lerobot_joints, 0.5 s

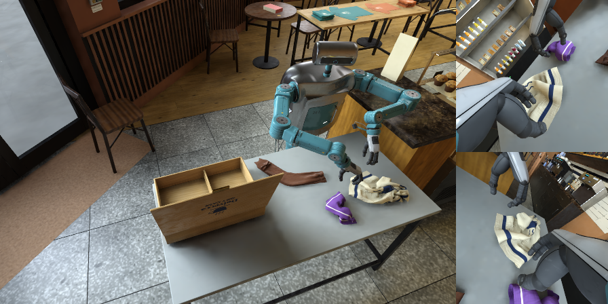R joints 105 37 -97 82 105 -50 -20, 616 -124 103, 0 0 -100, 50 87 0, 44, tips 15 17 124, 21 76 125, 4 76 125. L joints 101 32 -90 116 52 -77 74, 527 61 103, 1 0 -100, -97 26 -1, 44, tips 15 -18 124, 21 -76 125, 4 -77 125. Torso joints 197. Base. Camera 1241 -952 1162, -67 22 -70, 32 95 -2
{"right_j1.pos": 105.5, "right_j2.pos": 36.9, "right_j3.pos": -96.6, "right_j4.pos": 81.9, "right_j5.pos": 104.6, "right_j6.pos": -49.7, "right_j7.pos": -20.1, "right_grip.pos": 46, "right_thumb_x.pos": 15.4, "right_thumb_y.pos": 16.9, "right_thumb_z.pos": 123.9, "right_index_x.pos": 21.1, "right_index_y.pos": 75.7, "right_index_z.pos": 124.9, "right_middle_x.pos": 4.2, "right_middle_y.pos": 76.2, "right_middle_z.pos": 125.4, "left_j1.pos": 100.9, "left_j2.pos": 31.9, "left_j3.pos": -90.5, "left_j4.pos": 116.4, "left_j5.pos": 51.7, "left_j6.pos": -77.5, "left_j7.pos": 73.9, "left_grip.pos": 45, "left_thumb_x.pos": 15.4, "left_thumb_y.pos": -17.6, "left_thumb_z.pos": 124.3, "left_index_x.pos": 20.8, "left_index_y.pos": -75.7, "left_index_z.pos": 125.4, "left_middle_x.pos": 4.2, "left_middle_y.pos": -76.6, "left_middle_z.pos": 125.2, "t1.pos": 197.1, "forward.pos": 0.0, "left.pos": 0.0, "turn_left.pos": 0.0}

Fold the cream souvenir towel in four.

{"right_j1.pos": 105.5, "right_j2.pos": 36.7, "right_j3.pos": -96.6, "right_j4.pos": 81.7, "right_j5.pos": 104.6, "right_j6.pos": -49.7, "right_j7.pos": -20.1, "right_grip.pos": 46, "right_thumb_x.pos": 15.4, "right_thumb_y.pos": 16.1, "right_thumb_z.pos": 123.8, "right_index_x.pos": 21.0, "right_index_y.pos": 75.9, "right_index_z.pos": 124.9, "right_middle_x.pos": 4.2, "right_middle_y.pos": 76.2, "right_middle_z.pos": 125.4, "left_j1.pos": 100.8, "left_j2.pos": 32.0, "left_j3.pos": -90.5, "left_j4.pos": 116.4, "left_j5.pos": 51.6, "left_j6.pos": -77.3, "left_j7.pos": 73.8, "left_grip.pos": 45, "left_thumb_x.pos": 15.3, "left_thumb_y.pos": -17.1, "left_thumb_z.pos": 124.4, "left_index_x.pos": 20.4, "left_index_y.pos": -75.7, "left_index_z.pos": 125.4, "left_middle_x.pos": 4.1, "left_middle_y.pos": -76.2, "left_middle_z.pos": 125.4, "t1.pos": 197.1, "forward.pos": 13.6, "left.pos": 25.6, "turn_left.pos": 0.0}
